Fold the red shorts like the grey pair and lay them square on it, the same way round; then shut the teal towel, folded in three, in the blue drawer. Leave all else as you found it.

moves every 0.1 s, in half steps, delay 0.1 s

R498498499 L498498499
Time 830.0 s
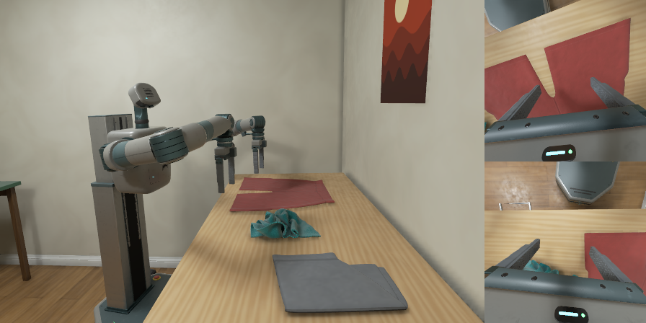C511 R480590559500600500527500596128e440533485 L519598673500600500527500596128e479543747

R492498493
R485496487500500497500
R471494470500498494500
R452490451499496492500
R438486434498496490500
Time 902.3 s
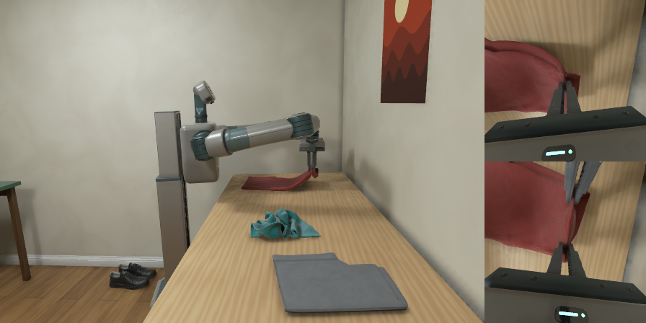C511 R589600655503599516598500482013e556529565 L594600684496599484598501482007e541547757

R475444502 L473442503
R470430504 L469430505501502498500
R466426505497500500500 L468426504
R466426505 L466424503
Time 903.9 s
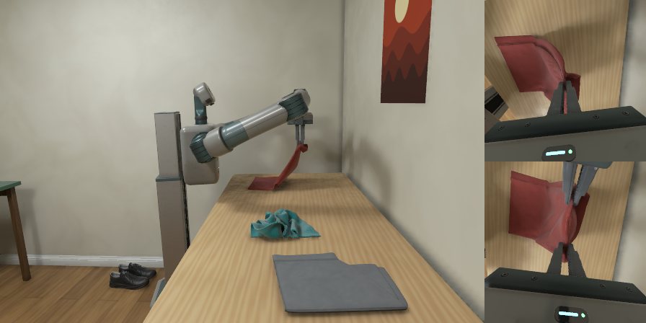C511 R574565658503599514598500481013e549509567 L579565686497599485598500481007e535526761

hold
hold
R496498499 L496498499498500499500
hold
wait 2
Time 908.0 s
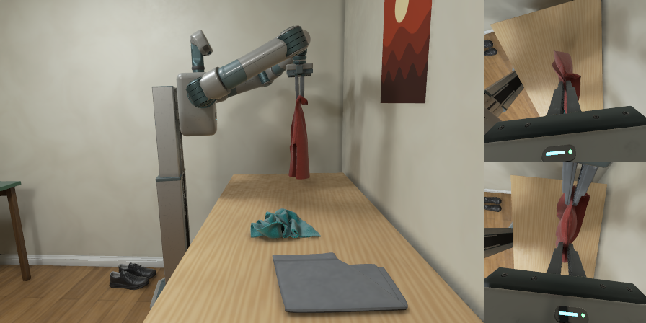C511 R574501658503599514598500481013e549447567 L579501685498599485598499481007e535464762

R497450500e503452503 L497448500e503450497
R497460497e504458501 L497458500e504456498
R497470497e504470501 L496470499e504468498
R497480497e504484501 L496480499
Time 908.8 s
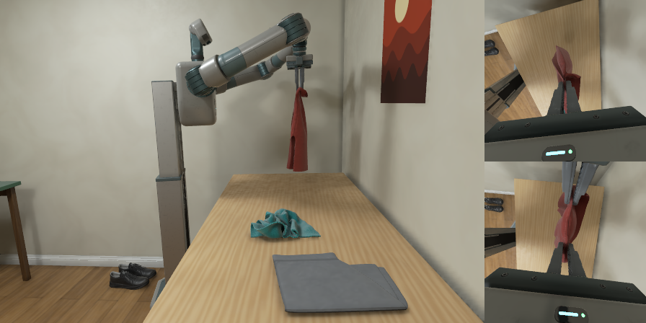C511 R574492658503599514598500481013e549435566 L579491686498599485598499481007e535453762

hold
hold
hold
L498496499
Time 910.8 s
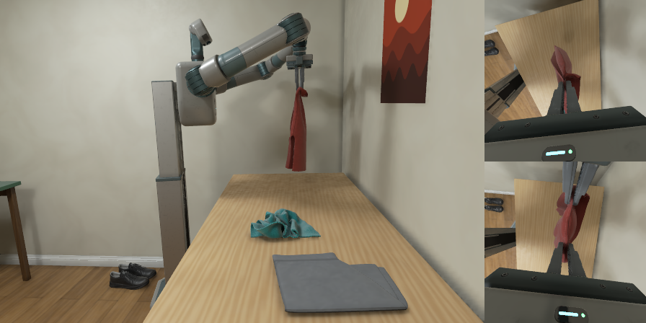C511 R574491658503599514598500481013e549435566 L579491686498599485598499481007e535453762

hold
hold
hold
hold
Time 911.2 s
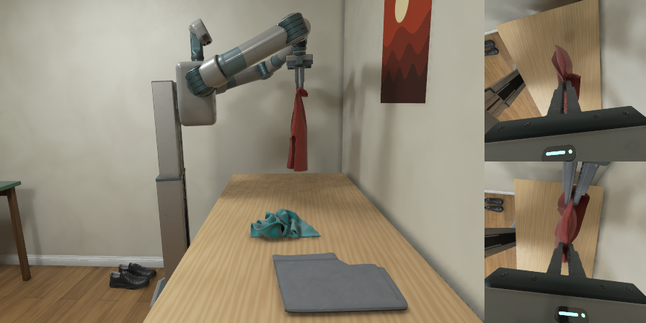C511 R574491658503599514598500481013e549435566 L579491686498599485598499481007e535453762

hold
hold
hold
hold
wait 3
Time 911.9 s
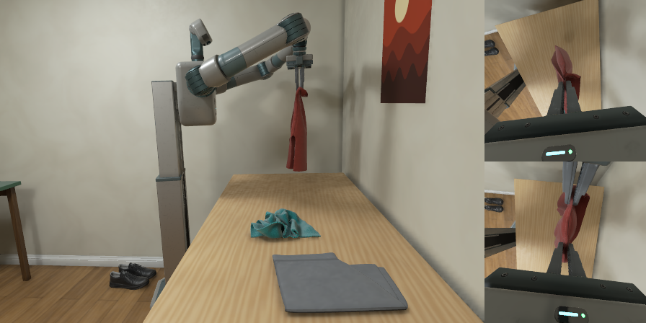C511 R574491658503599514598500481013e549435566 L579491686498599485598499481007e535453762

hold
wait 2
R495496503 L496498502
R491496508500502500500 L493498505500502500500
R484498515500506500500 L491498513500506500500
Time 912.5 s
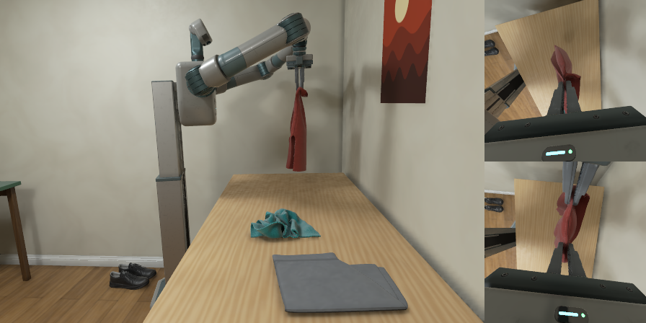C511 R574491658503599514598500481013e549435566 L579491686498599485598499481007e535453762

R476498522500510500500 L486496522500510500500
R467498532500514500500 L481496531500516500500e486494520
R459498541500518500500 L479496537500520500500e478486529
R454498550500522500500 L476496543500522500500e475486532
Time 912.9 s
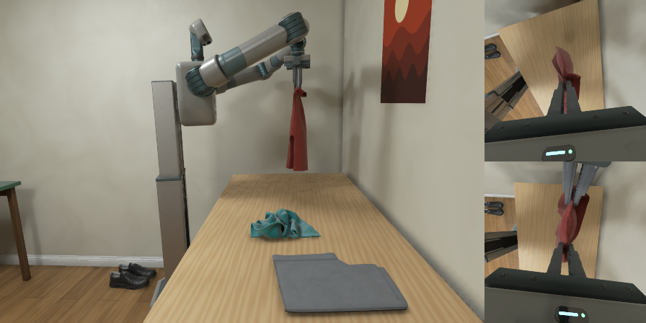C511 R571491661503599514597500476013e549434569 L577491689497599485597499476007e533453765

R450496555500524500500 L472496548500524500500
R448496558501526498500 L473498550502524501500
R448498558501526498500 L473498550502526501500
R449498559503526500494 L474498549502526501500e475500532
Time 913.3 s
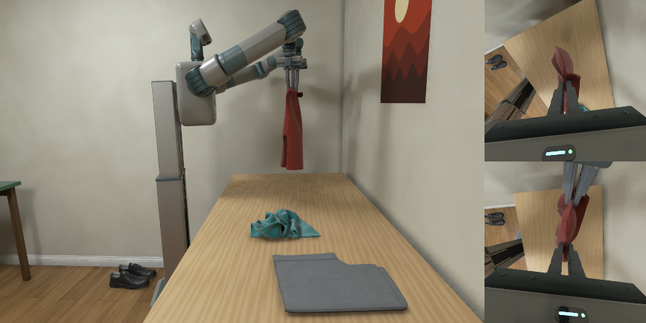C511 R563491670506599513593500463012e549429577 L574491697495599485593499463007e529452771

R451498558502526501494 L472498548500526500500e469486534
R448498558502524501494 L471496546500526500500
R446498559500524500500 L471496546500526500500
R448496561500524500500 L471496546500526500500e472496529
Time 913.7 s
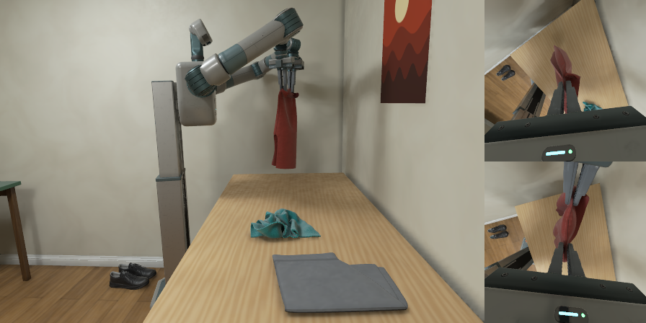C511 R555491681507599513586500449011e547425587 L570491706492599486586500449007e524451777

R451496561500526500500 L472498545502526501500e471490528
R451498561501526498500 L472496545502524501500e468488528
R451498558501526498500 L469496542502524501500e471496528
R452498556503524500500 L470496541501524498500
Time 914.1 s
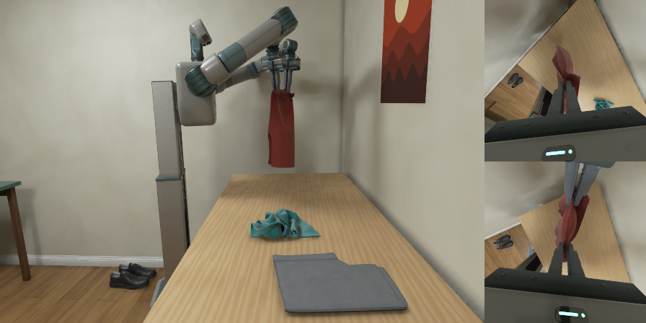C511 R547491692510599511578500437011e544420599 L565491714490599488577500437007e518450783

R456496552502522501500 L472496536501522498500e475498523
R464496545502518501500 L478498531500520500500e476492519
R470498535500516500500 L482498524502516501500e480490514
R478498523 L487498515500512500500e487494510
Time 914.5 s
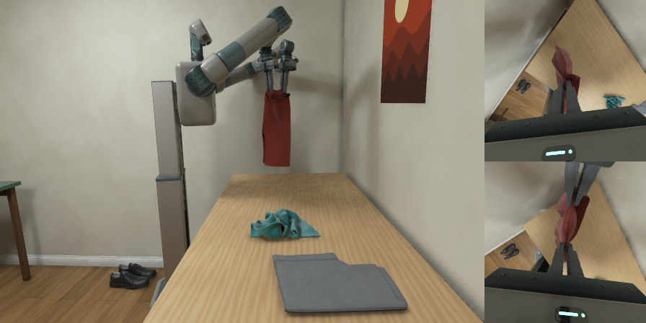C511 R540491702511599511568500427008e540417610 L561491721489599489568500427007e513449787

R485498514501508498500 L491496508
L493496502500504500500
R494496500
hold
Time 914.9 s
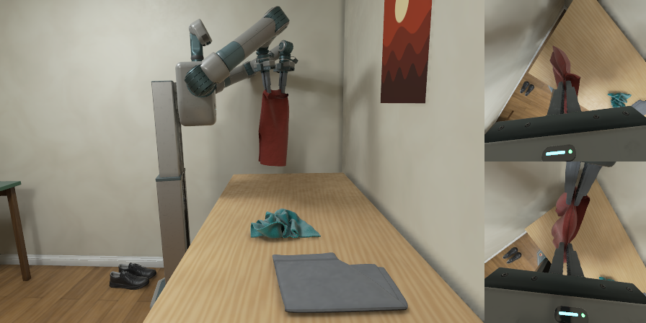C511 R537491705512599510564500423008e538416614 L559491724488599490564500423007e511448789

hold
R497498497
hold
L497496495
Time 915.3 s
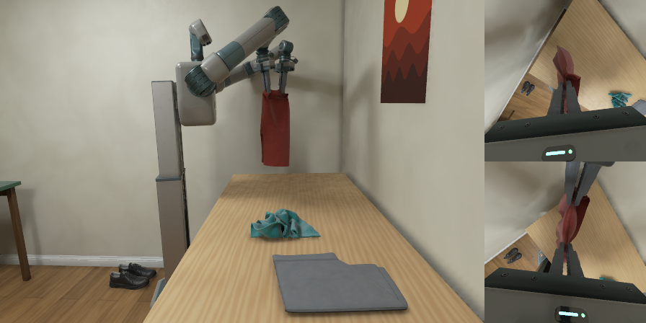C511 R537491705512599510564500423008e538416614 L559491724488599490564500423007e511448789

R497498495
hold
L498496496
hold
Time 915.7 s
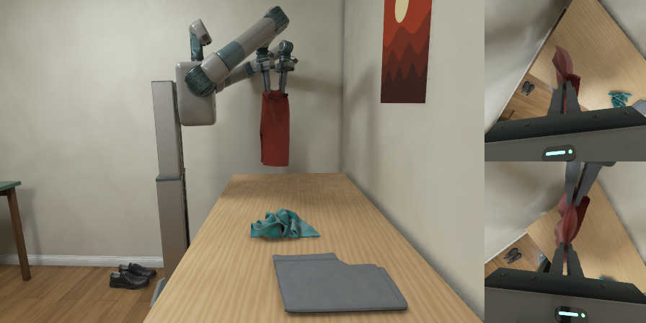C511 R537491705512599510564500423008e538416614 L559491723488599490564500423007e511448789

hold
hold
B500498499
B501494496
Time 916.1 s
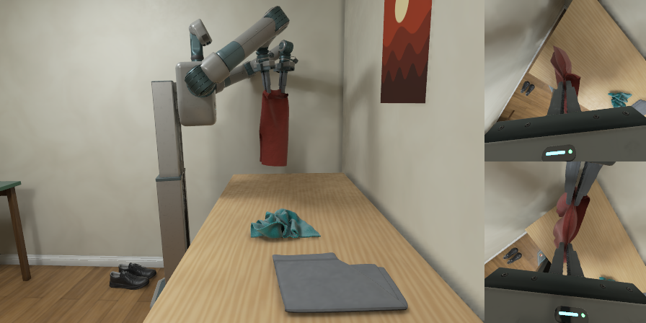C511 R537491705512599510564500423008e538416614 L559491723488599490564500423007e511448789

B502487492
R499496492 B503479488
B503472484
B504466480
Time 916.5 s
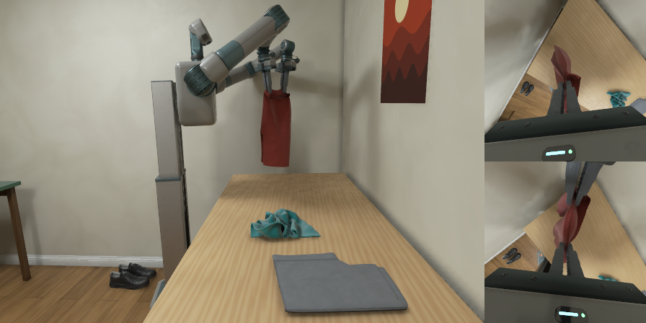C511 R539491699513599510563500422008e538416606 L561491717488599490562500422007e515448782

B504459476
B505453473
B506448470
B506444467
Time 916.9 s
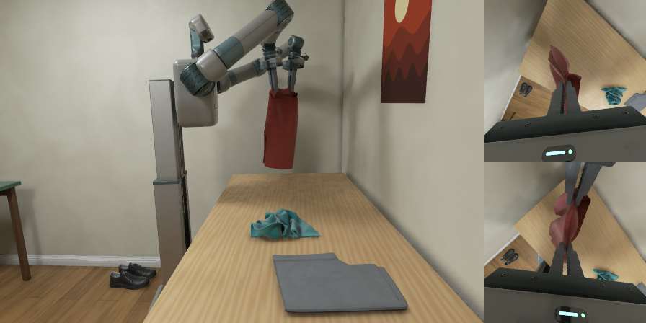C511 R545491675513599509557500418008e538416583 L569491691487599491557500418007e527448760

B506439464
B506435461
L495496493501500498500 B507432459
B507429458
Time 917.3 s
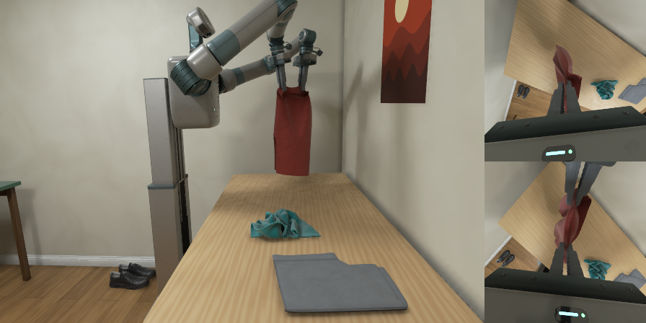C511 R552491638514599508548500413008e535416547 L577491651486599492548500412007e542448724

B507427457
B507425456
B507425456
B507425456
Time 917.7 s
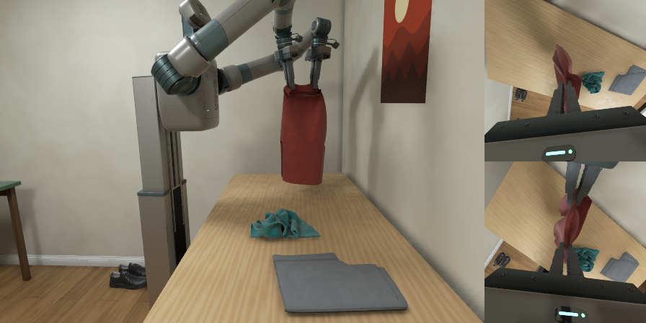C511 R554491592515599506537500407008e526415505 L580491602486599495537500407007e555448679

B507427457
B507428457
L496496502 B507430459
B507433460
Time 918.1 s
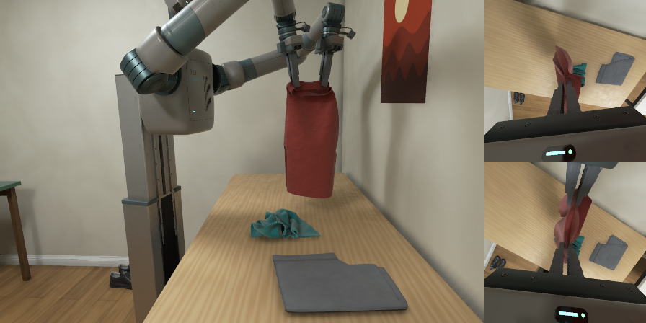C511 R550491546515599504525500403008e511415464 L578491552485599497525500403007e562448633

B506437463
B506441465
B506445468
B505450470
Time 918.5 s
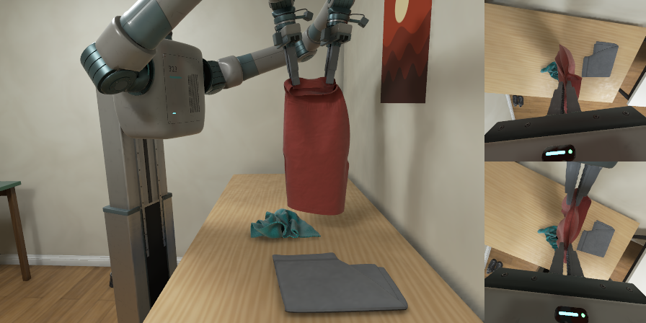C511 R542491506516599503514500401008e495416429 L570491510485599498514500401007e564448592

B505456474
B504463478
B504469482
B503475485
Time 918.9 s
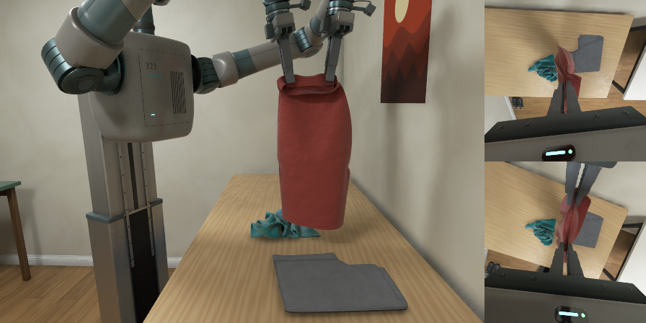C511 R534491479516599501506500400008e481416406 L562491480485599500506501400007e562448563

B502482489
B501490494
hold
hold
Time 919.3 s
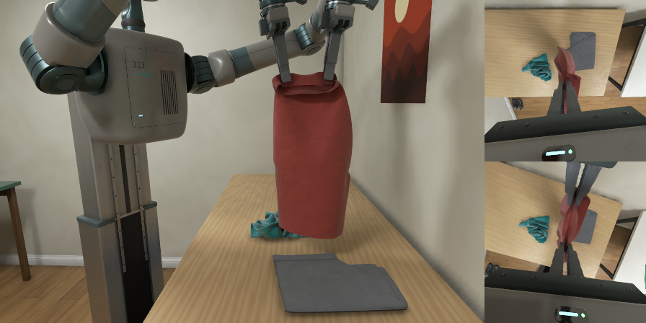C511 R529491468516599501503500400008e474416397 L558491468485599500502501400007e561448550

hold
hold
hold
hold
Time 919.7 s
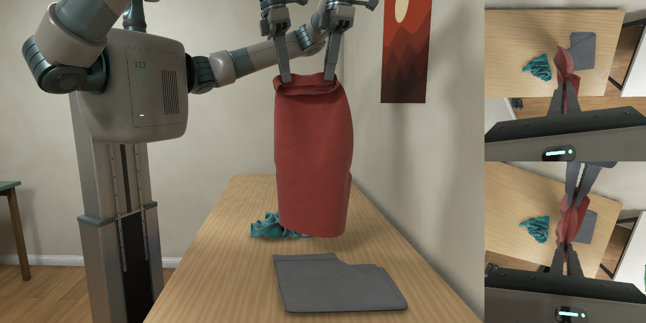C511 R530491469516599500503500400008e474416397 L559491470485599500503500400007e561448550

hold
hold
hold
hold
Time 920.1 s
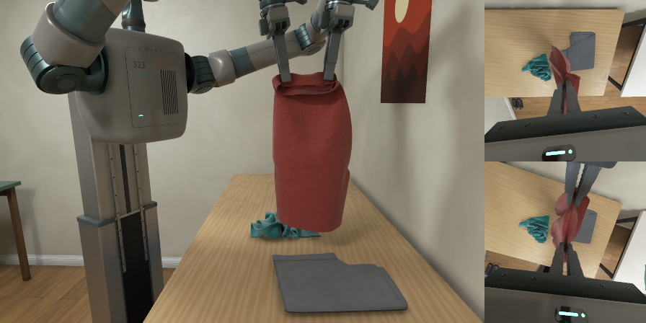C511 R530491468516599501503500400008e474416396 L558491468485599500502500400007e561448550

hold
hold
hold
hold
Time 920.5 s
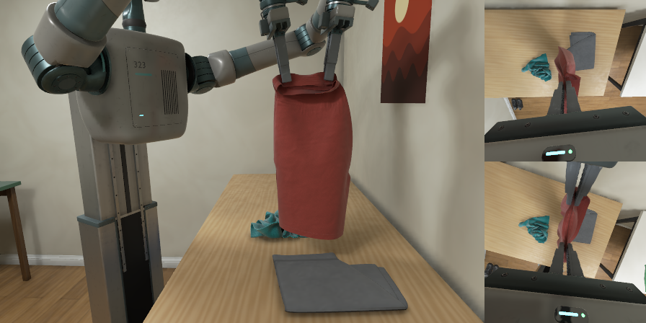C511 R530491469516599500503500400008e474416396 L558491469485599500503500400007e561448550

hold
hold
hold
hold
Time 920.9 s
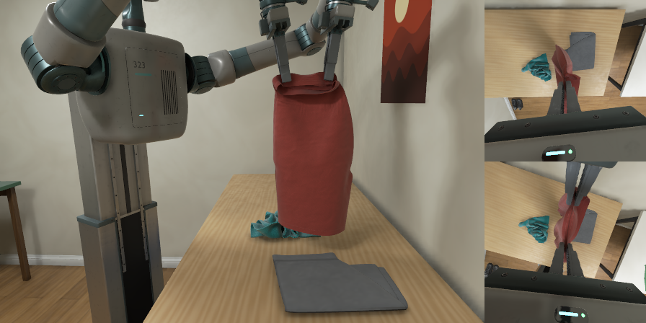C511 R530491468516599501503500400008e474416396 L558491469485599500503500400007e561448550

hold
hold
hold
hold
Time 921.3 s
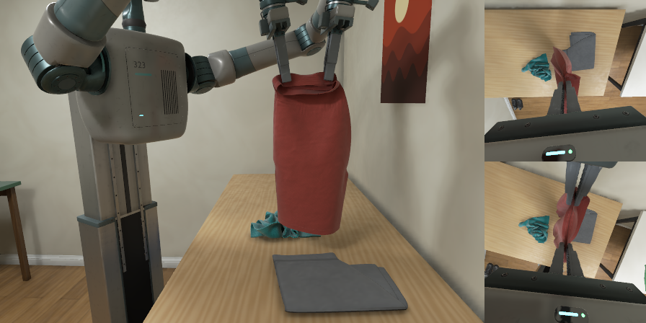C511 R530491468516599501503500400008e474416396 L558491469485599500503500400007e561448550

hold
hold
hold
hold
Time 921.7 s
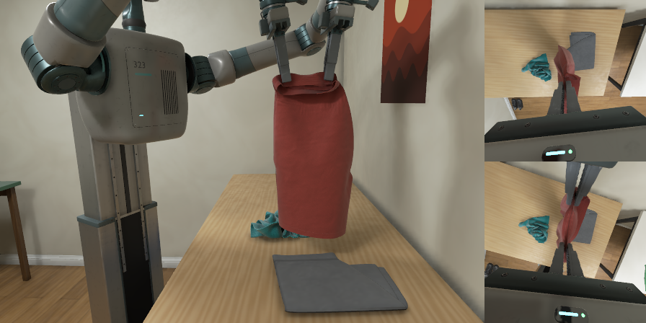C511 R530491468516599501503500400008e474416396 L558491469485599500503500400007e561448550

hold
hold
hold
hold
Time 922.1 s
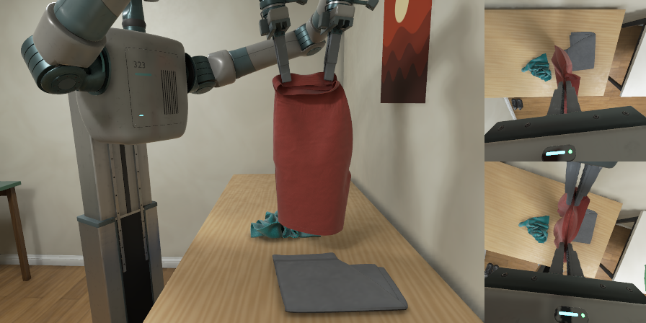C511 R530491468516599501503500400008e474416396 L558491469485599500503500400007e561448550

hold
hold
hold
hold
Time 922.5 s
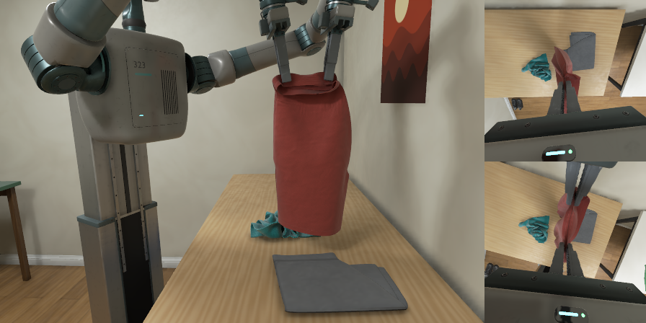C511 R530491468516599501503500400008e474416396 L558491469485599500503500400007e561448550

hold
hold
hold
hold
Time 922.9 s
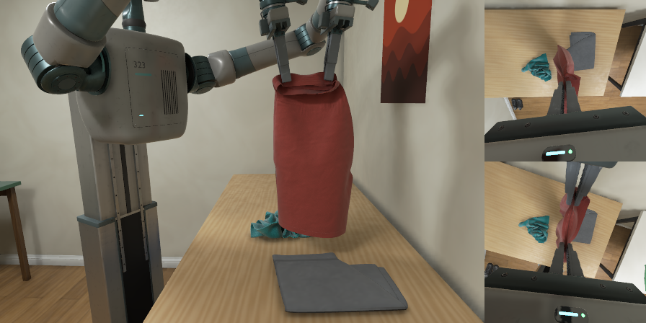C511 R530491468516599501503500400008e474416396 L558491469485599500503500400007e561448550

hold
hold
hold
hold
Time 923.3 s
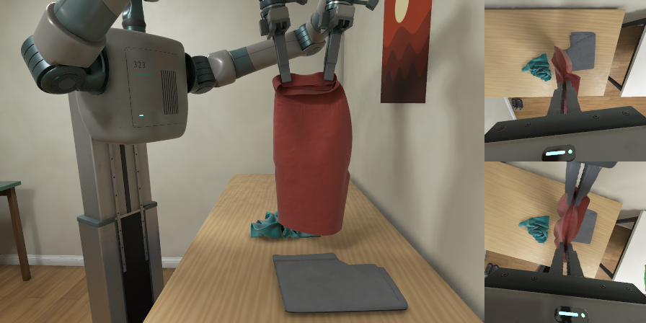C511 R530491468516599501503500400008e474416396 L558491469485599500503500400007e561448550

hold
hold
hold
hold
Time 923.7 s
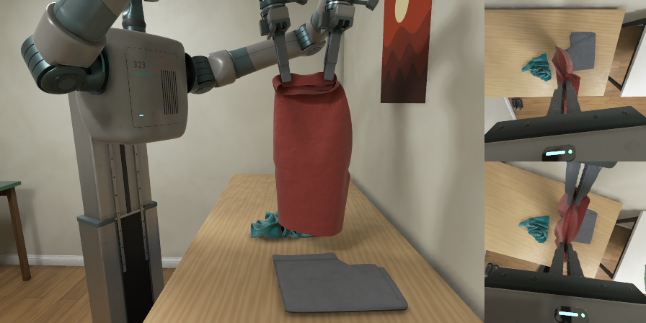C511 R530491468516599501503500400008e474416396 L558491469485599500503500400007e561448550

hold
hold
hold
hold
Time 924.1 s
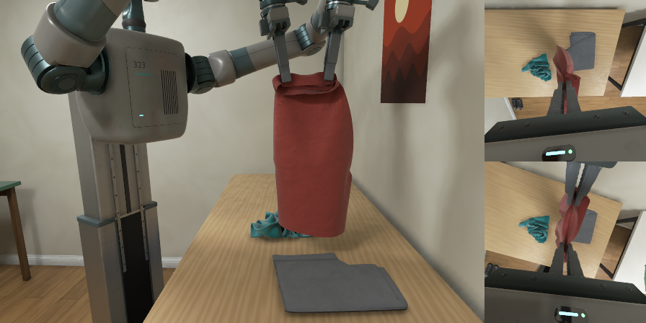C511 R530491468516599501503500400008e474416396 L558491469485599500503500400007e561448550

hold
hold
hold
hold
